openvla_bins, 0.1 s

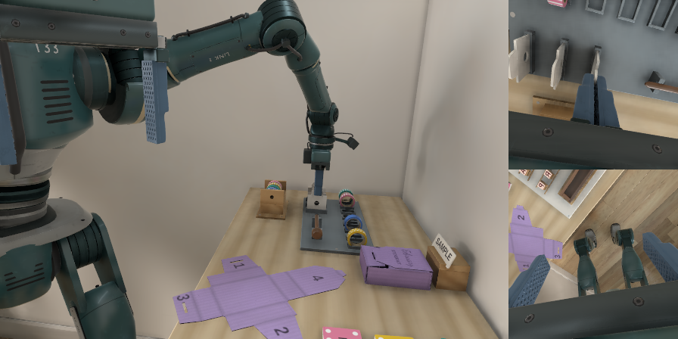R -137 -27 295, -2 96 27, -72 18 -67, 110. L 174 57 965, -2 96 27, -16 27 -95, 2. Base. Camera 1186, 2 -96 -27

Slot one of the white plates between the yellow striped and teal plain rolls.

128 128 128 128 128 128 255 128 117 125 128 128 128 1 128 128 128
